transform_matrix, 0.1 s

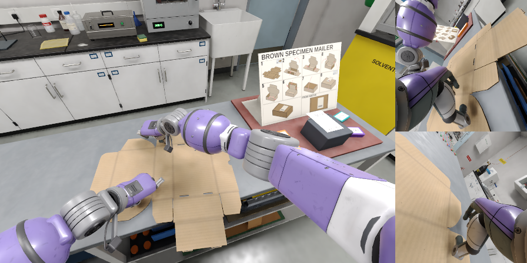R 656 4 17, 34 -6 -94, 52 84 14, 27, tips 16 18 106, 16 76 107, 6 43 74, -10 40 66. L 432 56 17, 36 2 -93, -39 91 -13, 28, tips 16 -17 106, 16 -77 107, 6 -44 74, -10 -40 66. Base. Head -17 46. Camera 144 -24 560, 67 -21 -72, -30 -96 0
right matrix: -0.782 0.521 0.340 0.656 0.537 0.842 -0.055 0.004 -0.316 0.139 -0.939 0.017; gripper: 0.027; thumb: 0.016 0.018 0.106; index: 0.016 0.076 0.107; middle: 0.006 0.043 0.074; ring: -0.010 0.040 0.066
left matrix: -0.845 -0.393 0.362 0.432 -0.415 0.910 0.018 0.056 -0.337 -0.135 -0.932 0.017; gripper: 0.028; thumb: 0.016 -0.017 0.106; index: 0.016 -0.077 0.107; middle: 0.006 -0.044 0.074; ring: -0.010 -0.040 0.066
base: 0.000 0.000 0.000
head: -0.301 0.800

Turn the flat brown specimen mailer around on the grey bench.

right matrix: -0.768 0.543 0.339 0.681 0.557 0.828 -0.064 0.020 -0.316 0.139 -0.939 0.015; thumb: 0.016 0.017 0.106; index: 0.016 0.077 0.107
left matrix: -0.858 -0.360 0.365 0.409 -0.382 0.924 0.013 0.041 -0.342 -0.128 -0.931 0.014; middle: 0.007 -0.044 0.074; ring: -0.009 -0.040 0.066
head: -0.300 0.800
